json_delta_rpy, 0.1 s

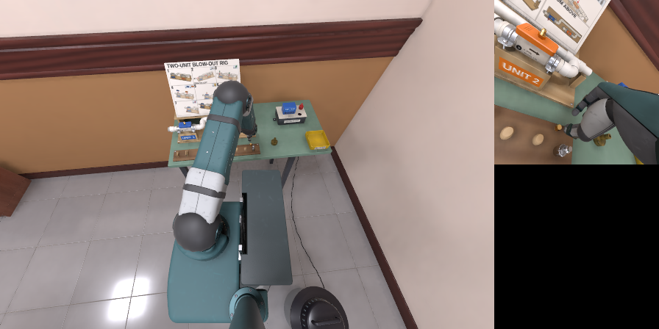R -82 -604 84, 0 0 -100, -25 -97 0, 11, tips 15 29 125, 16 66 126, 6 43 75. Base. Head -90 58. Camera -60 103 912, 0 -53 -85, -100 0 0

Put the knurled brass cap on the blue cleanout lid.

{"arm": {"position": {"x": -1.0, "y": 0.1, "z": -3.0}}}
